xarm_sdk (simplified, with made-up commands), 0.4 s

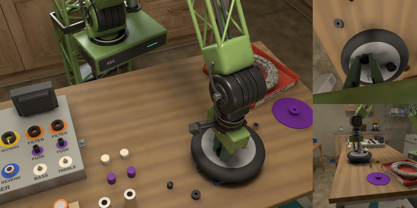R 816 -88 64, 0 0 -100, -98 19 0, 21. Base. Camera 1106 -507 769, -55 40 -73, 58 81 0
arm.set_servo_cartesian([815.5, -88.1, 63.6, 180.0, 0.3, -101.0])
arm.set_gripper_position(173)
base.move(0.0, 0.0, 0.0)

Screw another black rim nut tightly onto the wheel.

arm.set_servo_cartesian([814.9, -88.9, 63.6, 179.9, 0.0, -138.3])
arm.set_gripper_position(0)
base.move(-0.1, -0.2, 0.0)
